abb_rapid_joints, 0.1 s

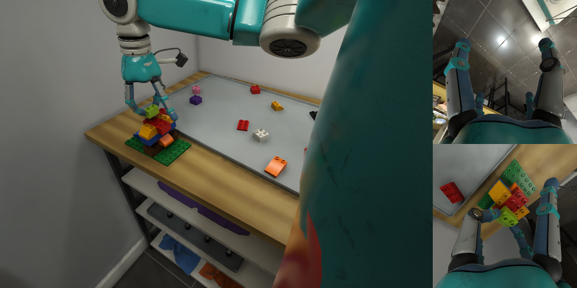R joints 35 41 -26 81 51 -97 -65, 493 -363 119, 0 1 -100, 3 100 1, 25, tips 0 -18 122, 80 0 120, 0 21 122, -78 0 121. L joints -55 49 40 137 -113 93 -88, 99 518 185, 0 0 -100, 0 -100 0, 126, tips 0 73 123, 73 0 123, 0 -73 123, -73 0 123. Torso joints 591. Base. Head -58 40. Camera 121 -72 375, 41 -65 -64, -85 -53 0
T_ROB_R: MoveAbsJ [34.8,41.2,-26.0,81.1,51.2,-97.4,-64.7], vmax, fine, tool0;
T_ROB_R: g_MoveTo 25.1;
T_ROB_R: Set_thumb [0.0,-17.6,122.1];
T_ROB_R: Set_index [80.2,0.0,120.5];
T_ROB_R: Set_middle [0.0,20.9,122.3];
T_ROB_R: Set_ring [-78.0,0.0,121.1];
T_ROB_L: MoveAbsJ [-54.7,49.4,40.1,137.3,-113.2,93.3,-87.5], vmax, fine, tool0;
T_ROB_L: g_MoveTo 126.1;
T_ROB_L: Set_thumb [0.0,72.7,123.1];
T_ROB_L: Set_index [72.8,0.0,123.1];
T_ROB_L: Set_middle [0.0,-72.8,123.1];
T_ROB_L: Set_ring [-72.8,0.0,123.1];
Set_torso [590.9];
Set_base [0.0,0.0,0.0];
Set_head [-57.9,40.0];

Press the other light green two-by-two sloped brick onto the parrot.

T_ROB_R: MoveAbsJ [34.7,41.1,-26.1,80.7,51.2,-97.2,-65.1], vmax, fine, tool0;
T_ROB_R: g_MoveTo 10.4;
T_ROB_R: Set_thumb [0.0,4.8,108.2];
T_ROB_R: Set_index [84.2,0.0,117.3];
T_ROB_R: Set_middle [0.0,-11.9,100.1];
T_ROB_R: Set_ring [-77.7,0.0,121.3];
Set_base [-0.1,0.0,0.0];
